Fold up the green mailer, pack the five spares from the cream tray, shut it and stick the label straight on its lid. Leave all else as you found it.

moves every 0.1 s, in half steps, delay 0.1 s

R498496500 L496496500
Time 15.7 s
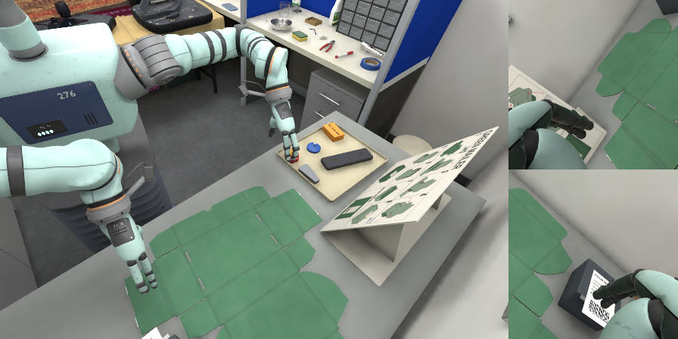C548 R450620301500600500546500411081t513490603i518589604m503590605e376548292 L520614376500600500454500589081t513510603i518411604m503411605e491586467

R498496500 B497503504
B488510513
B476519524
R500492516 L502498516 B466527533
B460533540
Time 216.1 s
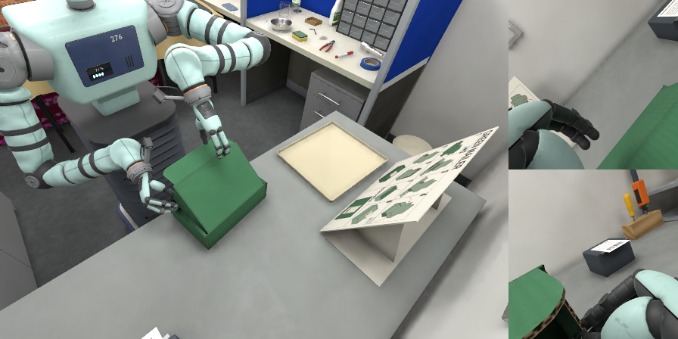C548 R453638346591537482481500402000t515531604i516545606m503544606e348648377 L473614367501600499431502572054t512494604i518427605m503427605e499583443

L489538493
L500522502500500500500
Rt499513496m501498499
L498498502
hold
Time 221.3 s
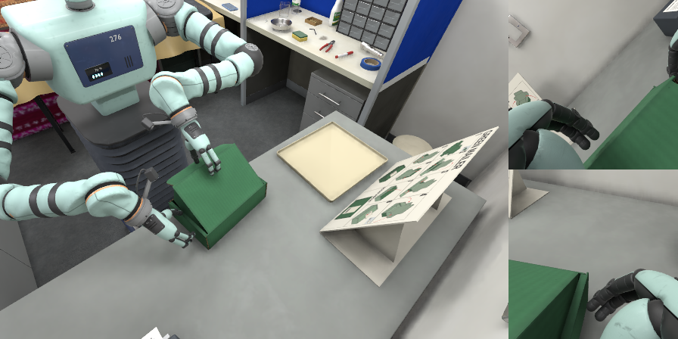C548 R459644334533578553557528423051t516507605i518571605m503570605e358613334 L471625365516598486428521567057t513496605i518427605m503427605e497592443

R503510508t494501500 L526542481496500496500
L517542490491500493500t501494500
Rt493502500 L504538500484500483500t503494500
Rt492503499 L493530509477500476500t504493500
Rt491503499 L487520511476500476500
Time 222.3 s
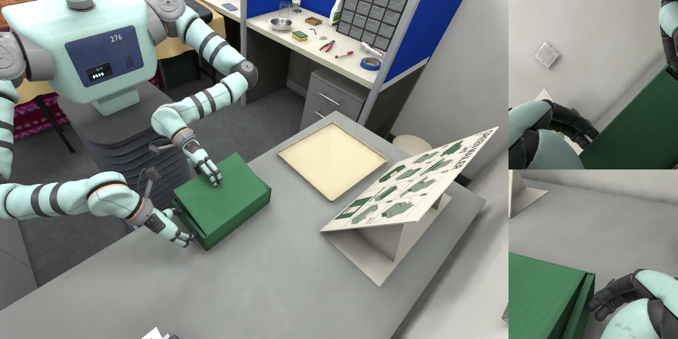C548 R460644334533578553557528423051t516507605i517571606m503570605e358614334 L472637364537587466437550559053t512492604i518427605m503427605e494604446

L502500500498498500500t503498500
Rt487506499 Li500501500
Lt503498501m501501501
Rt486506499 L500498500502500502500t504504501i500496500m501496501
Ri502500500 L496496502509500509500t504505501m501495500
Rt485507498 L492494505514500515500t504507500i500496500m500496500
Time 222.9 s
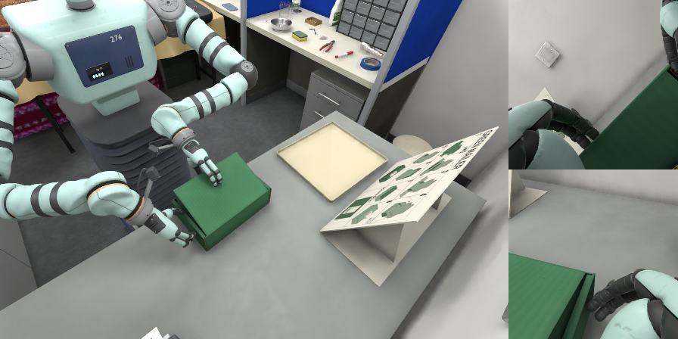C548 R460644334533578553556528422051t515507605i517571606m503570605e358614334 L472637365535588468436548560055t513493605i518425605m504425606e494604446

Rt494505500i501500500m500499500 L491494507514500517500t503507500
Rt497509500i501497500m500498500 L491492507514500517500t498503499e504488498
Rt498512499i501495499m500497499 L493492509516500517500
R496496504t497511499 L491496509516500517500m500503499
R492474501t496510500i500497500m500499500 L491500511516500517500t498500500i500503501m499505500
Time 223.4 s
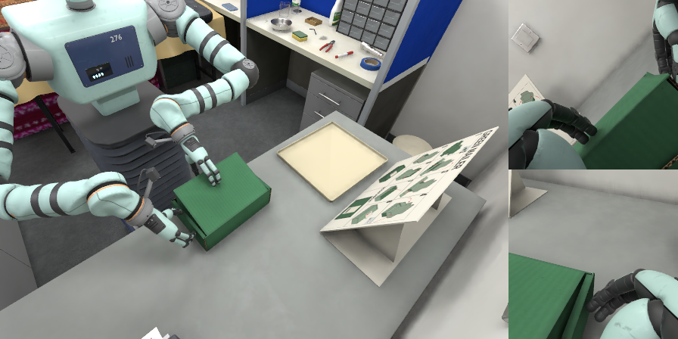C548 R459644334533578553557528423048t517507605i518568605m503568605e357613334 L469636366521596481430528565067t514499604i518420605m504419606e494602445

R483456496490494497500t497505499m500501500 L491506511516500517500m499506500
R473452493478482496500t499493500i500505500m500503500 L489510511514500517500
R469460493469470495500m500503500 L489512511514500515500i499503500m500506500
R469468493463464494500 L495514507511500511500
R469476493461462494500t500498500i500501500 L498516504507500507500i500500499
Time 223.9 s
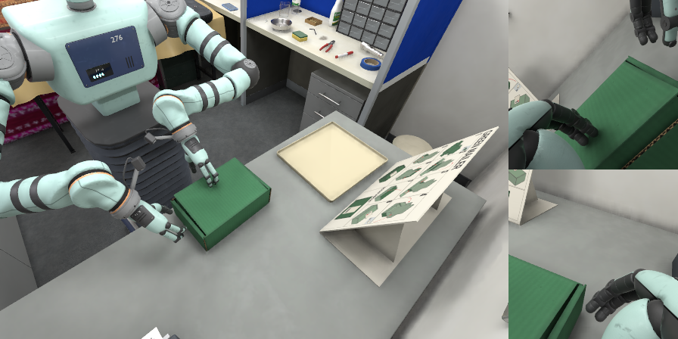C548 R453635332528586542570512429048t513509604i518570605m503570605e350608331 L466639369507600494427509568064t512499605i518424606m503422605e494603445

R471478495461462494500 L498516502505500506500i500499500
R471476495459462494500 L498512502505500506500
R469478495459464494500 Li500499500
R467478491461464494500 L500488504
R466478481459466494500 L502464504500502500500m501502500
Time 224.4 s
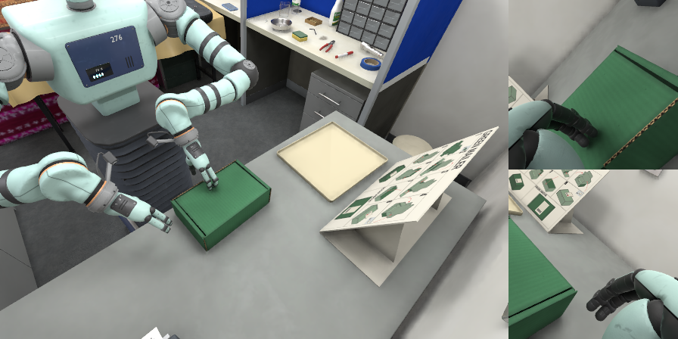C548 R445630328523596514590485460050t513508604i518571605m503571605e339604330 L466642369503600498427503568064t512499605i517423605m503424605e494603445

R468478459463480496500 L521450506498514500500m500499500
R473484430476504498500 L550454513496536498500m500498500
R479490410488526499500 L572468519496552498500m500497500
R486494403494538501500 L582478520494560501500
R488494401498542500500 L584484520492564499500
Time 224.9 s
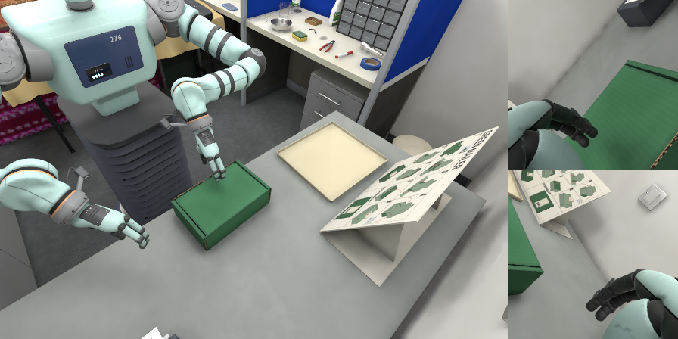C548 R437626309524597491590474465050t513508604i518571605m503571605e333600330 L478632372502600495451505587064t512499605i517422605m503423605e504597462

R488496401500544500500 L584484520492564499500
R488496401500544500500 L582484520494562499500
R488496405498542500500 L580484518492558499500
R490496419498536500500 L572484515492550499500
R492496439500528500500 L554488513494538499500
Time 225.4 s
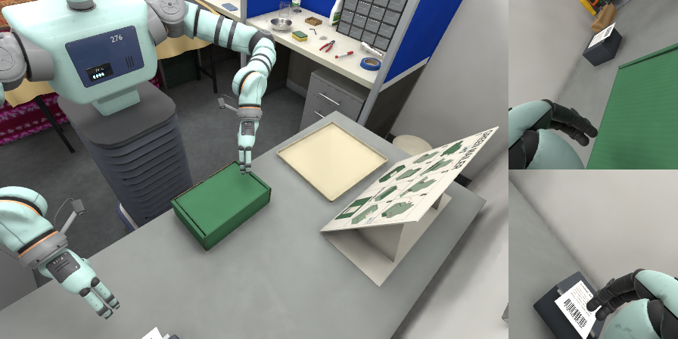C548 R434625282519597483570474433050t513508604i518571605m503571605e340600328 L501628376499599488507512599065t512499605i517422605m504422605e508592477

R494496462498520500500 L531492509496524500500
R497498486 L513494505
L500496504500502498500
hold
R500496502 L498498502
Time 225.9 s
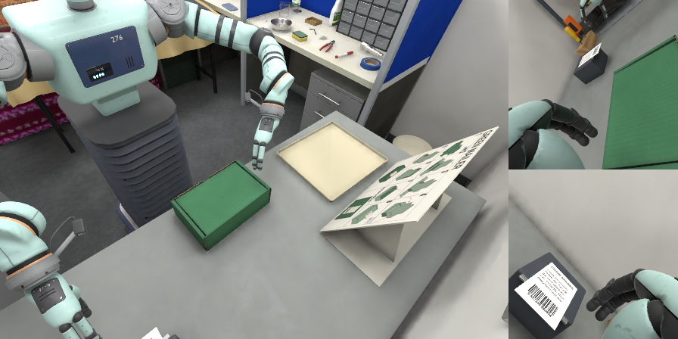C548 R433625274516597480562474426050t513508604i518571605m503571605e343600328 L506627377497599486522514597065t512499605i517422605m504422605e508592478

R504502504496500496500t500506500i500494500m500495500
R509512509487500489500t500512500i500488500m500489500
R513522513478500480500t500512500i500488500m500488500
R518530516471500475500t500508499i500496500m500498500
R520532518467500471500t500499500i500499500m500499500
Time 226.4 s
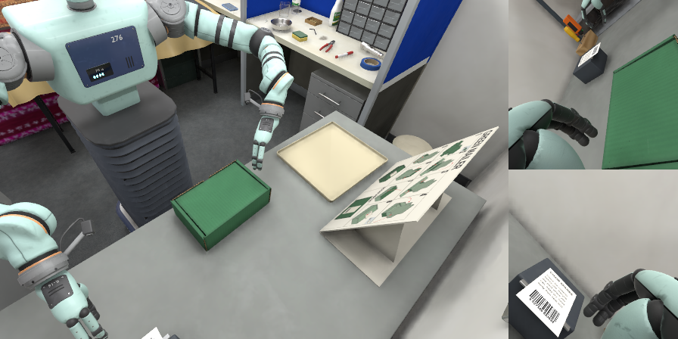C548 R436629275526591468558459430028t513519604i518559605m503560605e341609332 L507627377497599486522514597065t512499605i517422605m504422605e508592478

R522534518467498471500t500499500
R522534516467498471500t501511498i500490498m500494499
R519534512467500471500t500501500i500498500m500498500
R515530507469500475500t500506499i500496499m500498499
R512522501474500479500t499496501i500503501m500500501
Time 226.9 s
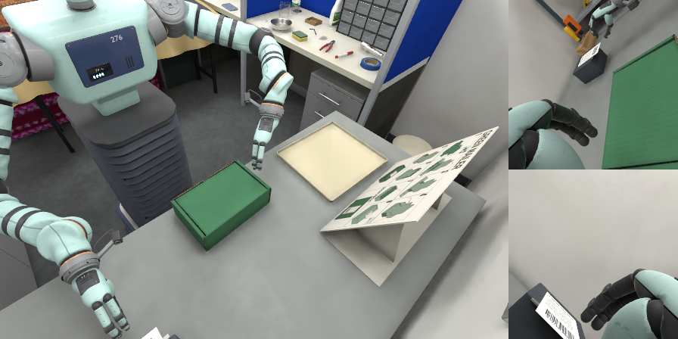C548 R442638278548568444544427448020t513524604i518555605m503558605e345632348 L507627377497599486522514597065t512499605i517422605m504422605e508592478

R510514495476500480500
R509502489478502482500t500497501
R509512487485502487500
R513522485491500493500e633512581
R519516486e600488538
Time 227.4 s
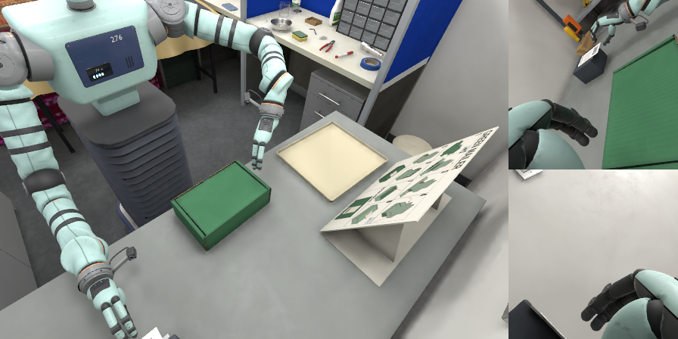C548 R446642274557549434532413463024t513521604i518557605m503558606e370642370 L506627377497599486522514597065t512499605i517422605m504422605e508592478

R520502484498502498500e563478504
R515496484
hold
R500496500
hold
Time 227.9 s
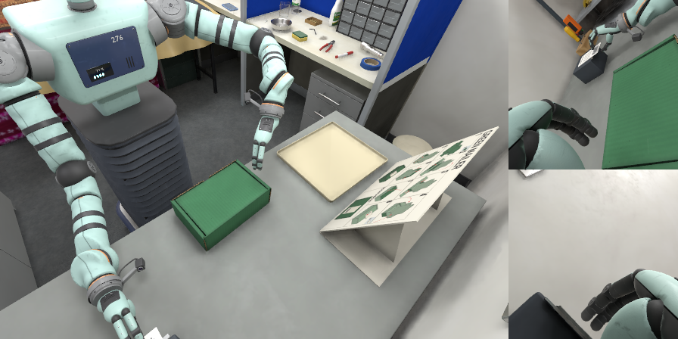C548 R450643271557547433531412464024t513521604i518557605m503558606e379639370 L507627377497599486522514597065t512499605i517422605m504422605e508592478

hold
hold
hold
R494494499
hold
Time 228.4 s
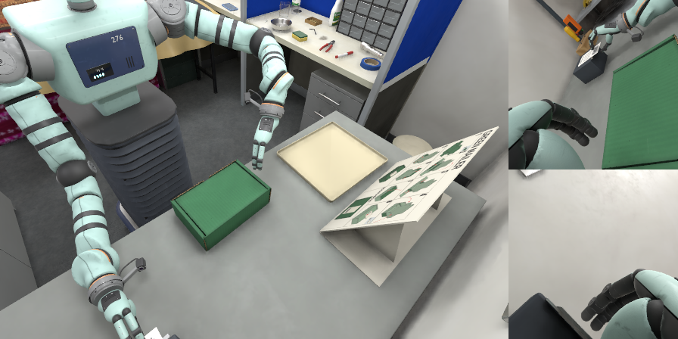C548 R450643271557547433531412464024t513521604i518557605m503558606e379639370 L507627377497599486522514597065t512499605i517422605m504422605e508592478

hold
hold
Rt500505500i500496500m500495500
Ri500495500m500494500
Rt500505500i500495500m500494500
Rt500505500i500495500m500494500
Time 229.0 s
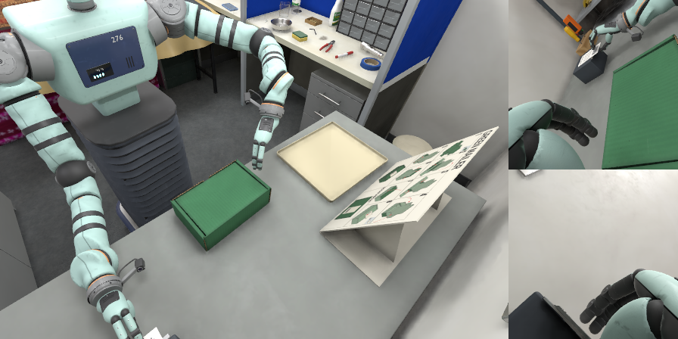C548 R450643271557547433531412464015t513525605i518553605m503552606e379639369 L507627377497599486522514597065t512499605i517422605m504422605e508592478

Rt500504500i500495500m500494500
Rt500504500i500495500m500494500
Rt500505500i500494500m500494500
Rt500505500i500494500m500495499
Rt500505500i500495500m500499499
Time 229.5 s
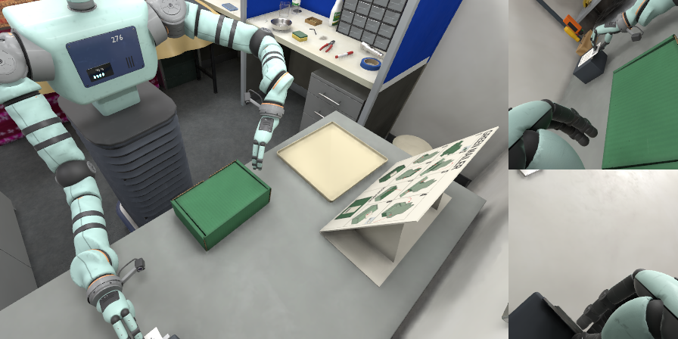C548 R450643271557547433531412464002t513531605i518546606m503545606e379639369 L507627377497599486522514597065t512499605i517422605m504422605e508592478

Rt500502499i500497499m500497499
Rt500506498i499495498m501496498
Rt501510496i499493497m501494498
R498492500t501512496i499493497
R498478500i500494497
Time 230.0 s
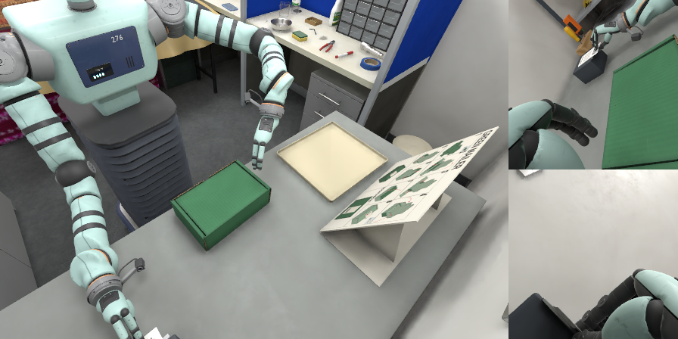C548 R450642271557547433530412464000t513532604i517542605m504544606e378639369 L507627377497599486522514597065t512499605i517422605m504422605e508592478

R498464498t501511496i500495497m500496498
R500454496
R502448496
R507440491
R511438489
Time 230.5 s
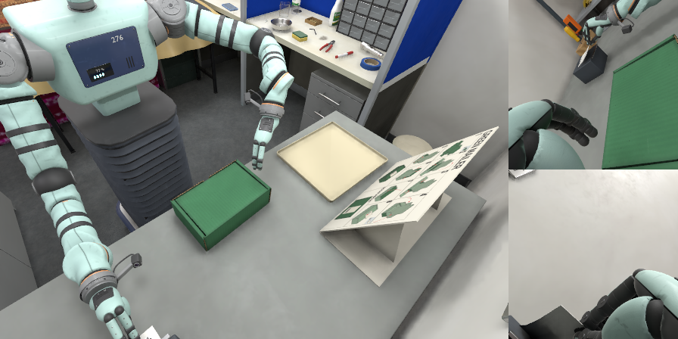C548 R451630269557547432530412464000t513533604i518541605m504543605e365636356 L507627377497599486522514597065t512499605i517422605m504422605e508592478

R515438488
R519446504
R522462542502500498500
R522480574
R519490591502500498500e497526528
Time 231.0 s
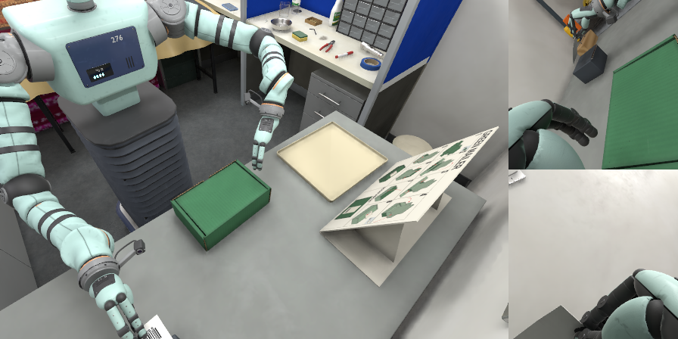C548 R457620276557547433530412463000t513533604i518541605m504543606e362632350 L507627377497599486522514597065t512499605i517422605m504422605e508592478

R517496593502500498500e502528536
R519500593502500496500e508530543
R519500591502500496500
R519500591502500498500
R519500591502500498500
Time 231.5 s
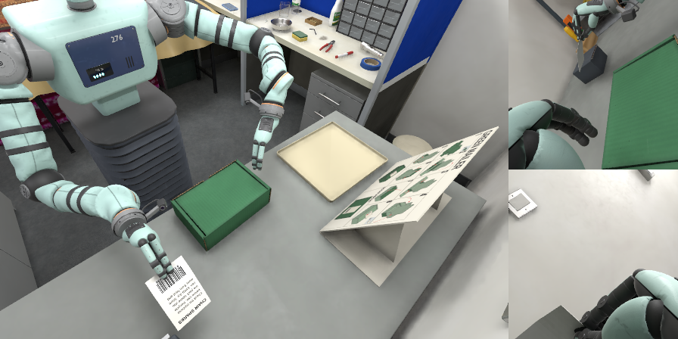C548 R463620302558547434527412461000t513533604i518541605m504543606e363640362 L507627377497599486522514597065t512499605i517422605m504422605e508592478

R519500591e517522547
R519500591502502498500e511510525
R519500591504502496500e507502507
R519500591e510498501
R519502591502500498500e514496499
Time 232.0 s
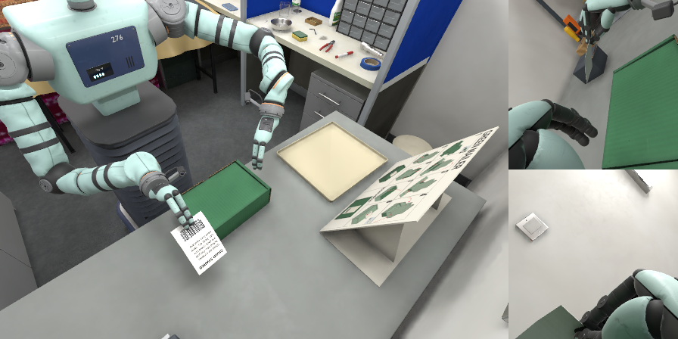C548 R469621327558547434525412459000t513533604i518541605m504543606e366643369 L507627377497599486522514597065t512499605i517422605m504422605e508592478

R519500591502500498500e521498508
R519500591502500498500e527504529
R519500589502500498500e529510547
R517500589504500498500t502510496e529510553
R516500581
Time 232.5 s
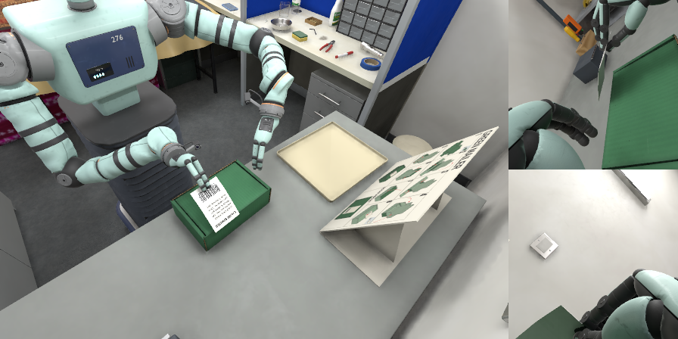C548 R474622352559547435522413457000t513533604i518541605m504543606e373645379 L507627377497599486522514597065t512499605i517422605m504422605e508592478

R512500561502500498500
R506500542
R500498518
R498496504
hold
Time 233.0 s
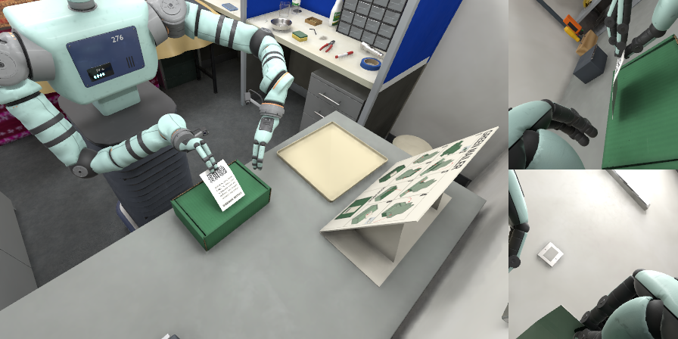C548 R477622362560547435522413456000t513533604i518541605m504543605e376646385 L507627377497599486522514597065t512499605i517422605m504422605e508592478

hold
hold
R498504500498500502500 Lt500499500i500502500m500502500
R498512500495500507500 L496498496t500493500i500508500m500507500
R498514502493500507500 L486500483496502500500t500488500i500512500m500512500
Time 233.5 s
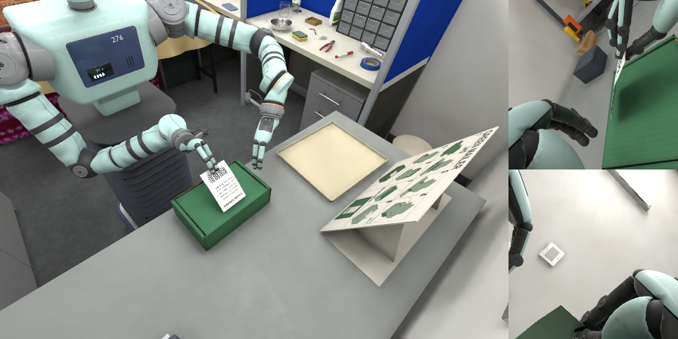C548 R477624362558548434524412458000t513533604i518541605m504543605e376646385 L507628377497599486522514597060t512498605i517425605m504425605e508592477

R498516502495500507500 L476502466492504503500t500489500i500512500m500512500
R496520502 L467506449488506503500t500490500i500512500m500512500
R493524507 L459508436484508504500t500490500i500511500m500511500
R489526509 L455508430481508506500t500490500i500505500m500505500
R487524509 L455508428480508504500t500497500i500504500m500504500
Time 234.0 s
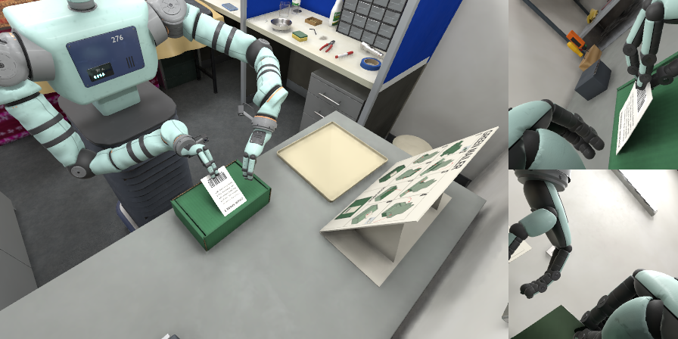C548 R476630364557548433526412460000t513533604i518541605m504543605e373647386 L498630362492596475527527593026t512481605i517443605m504442605e504599466

R487524509 L455508432482506504500t500496500
R489526509t503510497i499496498e492502501 L458506438482506504500t501494499i500505499m500503500
R491526509e494500499 L467506451486504503500t500498500i500501500m500501500
R492522505 L476504466490504501500t500499500i500499500
L488500483494502501500
